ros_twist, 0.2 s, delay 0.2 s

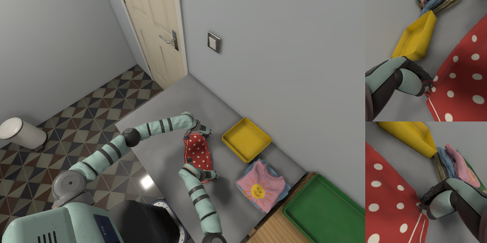R 537 -13 12, 3 -1 -100, 80 -60 3, 0, tips 14 35 101, 17 47 104, 4 49 103. L 671 177 22, 0 0 -100, -76 65 0, 0, tips 11 -38 102, 17 -46 105, 3 -45 104. Base. Camera 394 -127 983, 22 43 -88, 78 -61 -11

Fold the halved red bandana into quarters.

right_twist: {linear: {x: -0.004, y: 0.005, z: 0.001}, angular: {x: 0.00, y: 0.00, z: 0.00}}
right_gripper: {position: 0.000}
right_thumb: {thumb_x: 0.002, thumb_y: 0.005, thumb_z: 0.000}
right_index: {index_x: 0.000, index_y: -0.005, index_z: 0.000}
right_middle: {middle_x: 0.000, middle_y: 0.000, middle_z: 0.000}
left_twist: {linear: {x: 0.000, y: 0.000, z: 0.000}, angular: {x: 0.00, y: 0.00, z: 0.00}}
left_gripper: {position: 0.000}
left_thumb: {thumb_x: 0.000, thumb_y: 0.000, thumb_z: 0.000}
left_index: {index_x: 0.000, index_y: 0.000, index_z: 0.000}
left_middle: {middle_x: 0.000, middle_y: 0.000, middle_z: 0.000}
cmd_vel: {linear: {x: 0.000, y: 0.000}, angular: {z: 0.00}}
